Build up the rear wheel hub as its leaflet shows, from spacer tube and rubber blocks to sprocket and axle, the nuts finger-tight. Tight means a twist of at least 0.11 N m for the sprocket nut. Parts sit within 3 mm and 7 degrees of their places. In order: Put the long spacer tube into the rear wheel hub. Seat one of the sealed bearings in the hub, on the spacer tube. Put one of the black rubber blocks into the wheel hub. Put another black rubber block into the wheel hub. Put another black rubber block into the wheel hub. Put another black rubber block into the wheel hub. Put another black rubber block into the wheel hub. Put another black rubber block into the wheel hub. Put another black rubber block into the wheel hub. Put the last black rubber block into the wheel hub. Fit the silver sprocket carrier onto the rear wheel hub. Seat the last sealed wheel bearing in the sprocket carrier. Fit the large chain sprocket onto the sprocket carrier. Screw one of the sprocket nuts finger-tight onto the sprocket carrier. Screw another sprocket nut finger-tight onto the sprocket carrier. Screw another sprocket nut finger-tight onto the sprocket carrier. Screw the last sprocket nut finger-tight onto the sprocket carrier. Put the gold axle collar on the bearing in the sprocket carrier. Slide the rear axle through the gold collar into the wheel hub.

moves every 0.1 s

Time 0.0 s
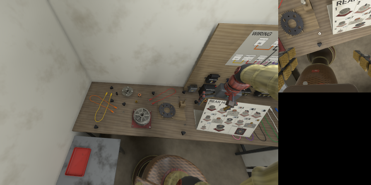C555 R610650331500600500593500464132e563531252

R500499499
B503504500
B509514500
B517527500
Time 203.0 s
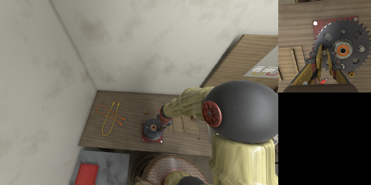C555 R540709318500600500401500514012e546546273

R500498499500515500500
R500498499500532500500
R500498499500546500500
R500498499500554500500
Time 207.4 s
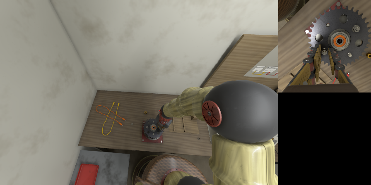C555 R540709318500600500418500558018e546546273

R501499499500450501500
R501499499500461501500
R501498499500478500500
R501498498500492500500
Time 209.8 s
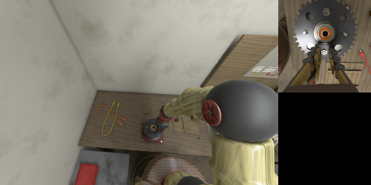C555 R541709318500600500491500600018e546546274

R501498498500443500500
R500499498500442501500
R500499498500442501500
R501499499500443500481
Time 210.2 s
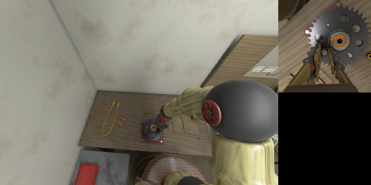C555 R541709318500600500419500558018e546546274

R501498499500450500500
R500498499500461501500
R500498499501478501500
R501499499501495500500
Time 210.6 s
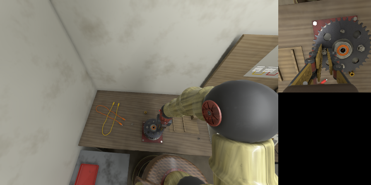C555 R540709318500600500401500514012e546546273

R501499499500514500500
R501499499500531500500
R501499499500545500500
R501499499500554499500
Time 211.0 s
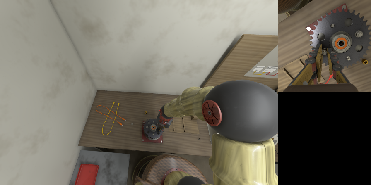C555 R541709319499600500421500561011e546546274

R500499498500557499500
R500499498500558500500
R500499498500558500500
R500499498500557500510
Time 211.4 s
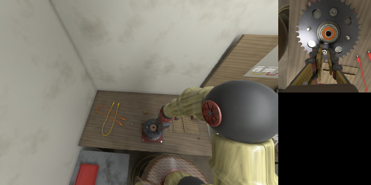C555 R540709318500600500495500600011e545546273

R500499498500549500507
R500499498500539500500
R500499499500523500500
R499499499500505500500
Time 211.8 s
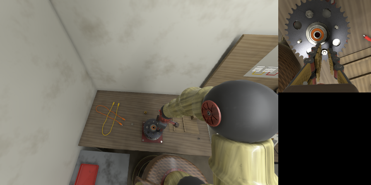C555 R540709318500600500542499591018e546546273

R500498499500485500500
R501498499500469501500
R501498499500455501500
R501499499500446500500
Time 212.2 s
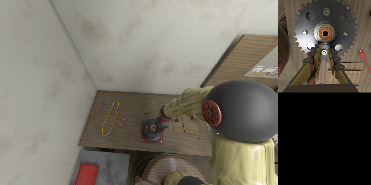C555 R541709318500600500491500600019e546546274

R500499499500443500500
R500498498500442500500
R501498498500442501500
R501498498500444501481
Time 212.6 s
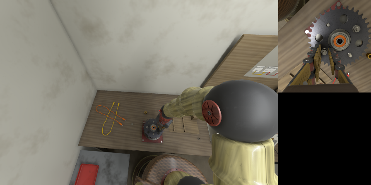C555 R541709318500600500418500558019e546546274

R501499499500451500500
R500499499500460500500
R500499499500477500500
hold
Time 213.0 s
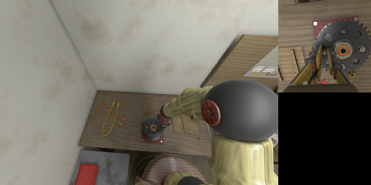C555 R540709318500600500401500514012e546546274

hold
hold
hold
R500498499500515500500
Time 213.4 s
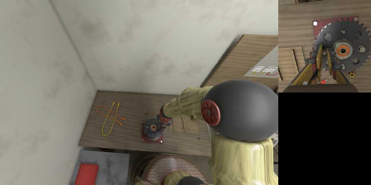C555 R540709318500600500401500516011e546546274

R500498499500532500500
R500498499501546500500
R500498499501554500500
R500498499500557500500
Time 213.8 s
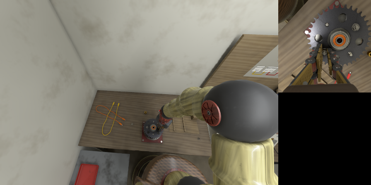C555 R540709318500600500436500576011e546546274

R500498499500558500500
R500498499500559500500
R500498499500557499510
R500498499500550499508
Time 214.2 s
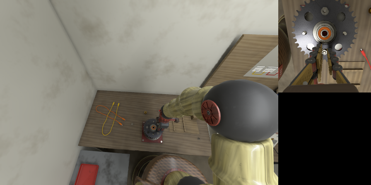C555 R540709318501600500515500599011e545546274

R500498499500540500500
R500498499500523501500
R500498499500505500500
R501498498500485500500
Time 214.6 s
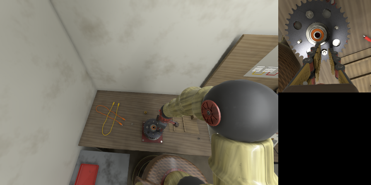C555 R540709318500600500538500592019e546546274

R501499498500469500500
R501499498500455501500
R500499499500446501500
R500498499500443500500
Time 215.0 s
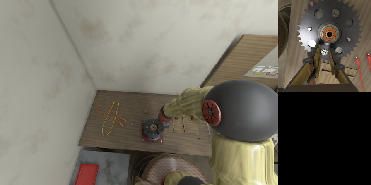C555 R540709318500600500470500595019e546546274

R501498499500442500500
R501498499500442501500
R501499498500444501481
R500499498500451500500
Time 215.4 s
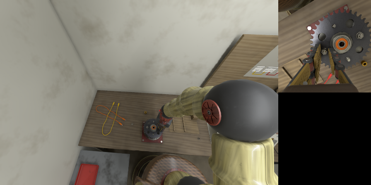C555 R541709318500600500409500541019e546546274

R500498499500460500500
R500498499500477500500
R501499499500495501500
R501499499501515501500
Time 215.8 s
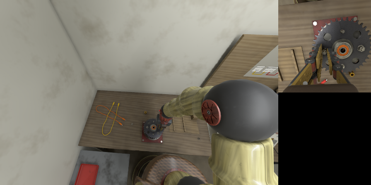C555 R541709318499600500402500518012e546546274

R501499499501531500500
R501499499500545499500
R501499499500554499500
R500499498500557500500
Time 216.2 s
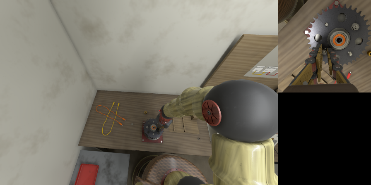C555 R541709318500600500436500577011e546546274

R500499498500558500500
R500499498500558500500
R500499498500556500510
R500499498499550500507
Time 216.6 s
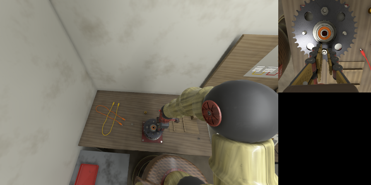C555 R541709318500600501515499599011e546546273

R500499498499540500500
R500499499500523500500
R500499499500505500500
R500498499500487500500
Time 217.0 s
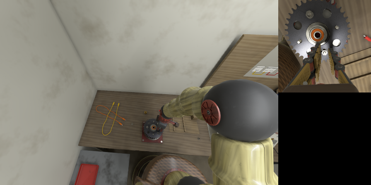C555 R541709318500600500539500592019e546546274

R501498499500473500500
R501498499500461501500
R501499498500453501500
R500499498500450500500
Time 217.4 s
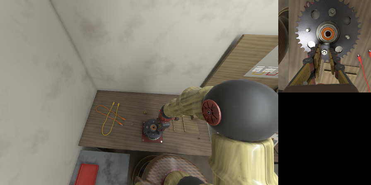C555 R541709318500600500479500598018e546546274

R500498499500449500500
R500498499500449500500
R501499499500451501481
R501499498500457501500
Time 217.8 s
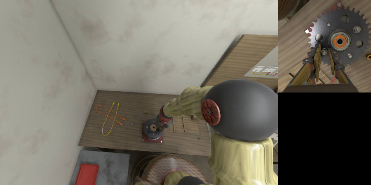C555 R541709318500600500419500558018e546546274

R501498499500466500500
R500498499500480500500
hold
hold
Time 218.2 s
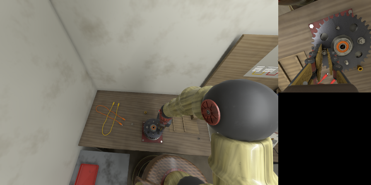C555 R540709318500600499407500536012e546546274

R500499499501500500500
hold
hold
R501499499500516501500
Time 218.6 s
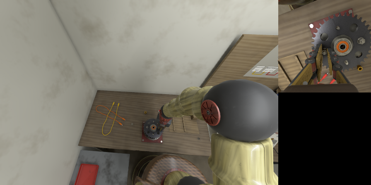C555 R540709318500600500408500538012e545546274

R501499499500532500500
R500499499500545500500
R500499499500552500500
R500499499500556500500
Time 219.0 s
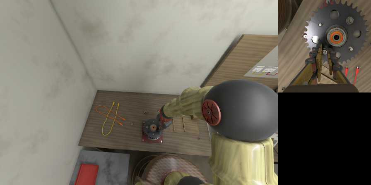C555 R540709318500600500454500589012e546546274

R500499499500555499510
R500499499500548499507
R500499499500538500500
R500499499500522501500
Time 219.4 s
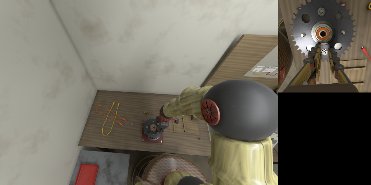C555 R540709319500600500519500598019e546546274

R501498498500505500500
R501498498500483500500
R500498498500464500500
R501499499500451501500
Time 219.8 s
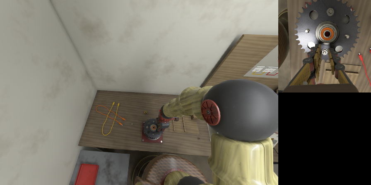C555 R540709318500600500484500599019e546546274

R501499499500445501481
R501499499500448501500
R500498499500457500500
R500498498501474500500
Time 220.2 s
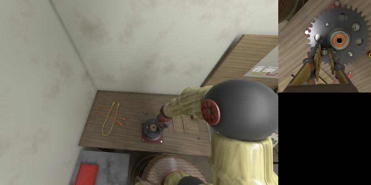C555 R540709318500600500424500565017e546546274

hold
hold
hold
hold
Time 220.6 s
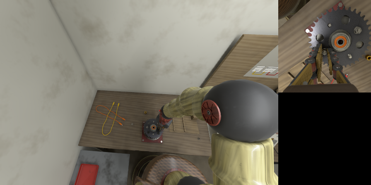C555 R540709318500600500422500563012e546546274

hold
R500498499500518500500
R500498499500536500500
R500498499500549500500
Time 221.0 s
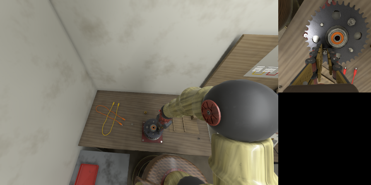C555 R540709318500600500448500586011e546546274

R500498499500555500500
R500498499500552500500
R500498499500544500500
R500498499500527500500
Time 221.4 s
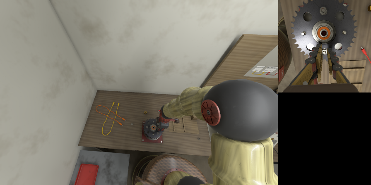C555 R540709318500600500514500599011e545546274

hold
hold
hold
R499498499500501500510
hold
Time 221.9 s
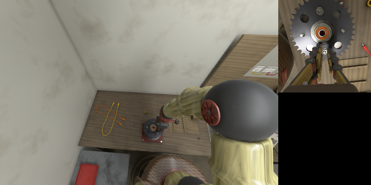C555 R540709318501600500518500598011e545546274

R499498499500501501500
hold
hold
hold
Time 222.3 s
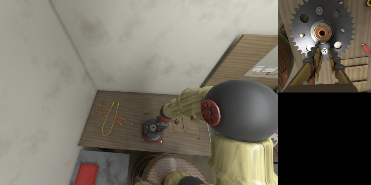C555 R540709318500600500518500598021e545546274

hold
hold
hold
hold
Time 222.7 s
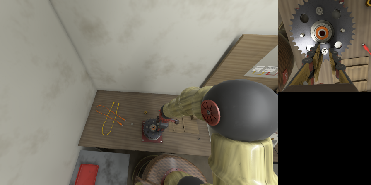C555 R540709318500600500519500598021e545546274

R500491499500500501504
R503485499
R516484496
R532489494500499500500
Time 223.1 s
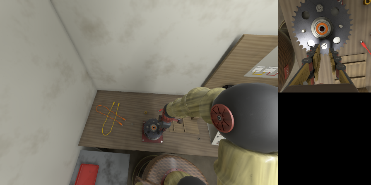C555 R546704318500600500519500598022e548543270

R548497492
R558504491
R562510490
R562513489500499499500
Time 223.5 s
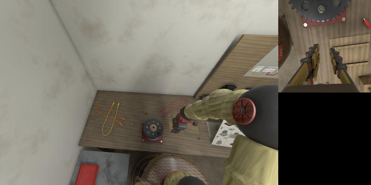C555 R569707314499600500518500598026e558544270

R562516489
R562517488500499498500
R562518489500499498500
R561519489
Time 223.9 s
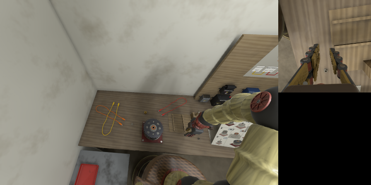C555 R595715310498600500516500599026e574549274

R560521489500499498500
R558522490
R549522491500499498500
R538521493
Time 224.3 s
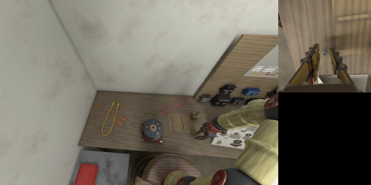C555 R617725306498600500515500599026e590558276

R523518495
R512513497
R504506499
hold
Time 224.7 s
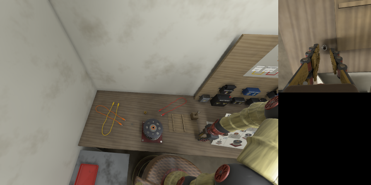C555 R623730305500600500515500599026e597563278

hold
R499499499
hold
hold
hold
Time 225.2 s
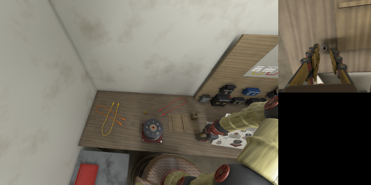C555 R623730305500600500515500599026e597563278

hold
hold
R498498500
hold
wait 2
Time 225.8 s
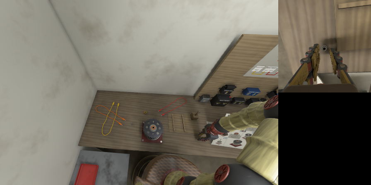C555 R622730305500600500515500599026e596563278

R500506499500497500500
R500513499500495500500
R500516498500496500500
R500513499500498500474
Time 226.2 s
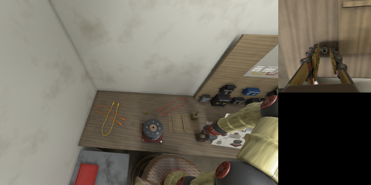C555 R623736305500600500510500600026e599567280

R499507499
hold
hold
hold
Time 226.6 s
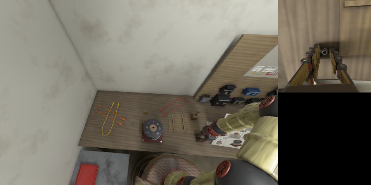C555 R623737305500600500510500600022e600569281

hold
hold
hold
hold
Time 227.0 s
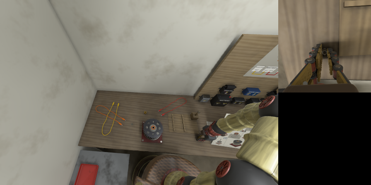C555 R623737305500600500510500600012e600569281

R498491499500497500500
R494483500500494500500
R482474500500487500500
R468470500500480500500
